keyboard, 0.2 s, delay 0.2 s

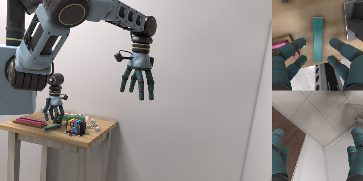R 14 135 824, 0 100 0, -51 0 86, 112, tips 19 -66 131, 19 66 131, -19 66 131, -19 -66 131. L -410 411 1302, 0 100 0, 85 0 -52, 39, tips 18 28 131, 19 -28 131, -19 -28 132, -19 27 131. Base. Camera 1269, 2 15 99, 99 -11 0

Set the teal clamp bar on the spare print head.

L> a1 f10
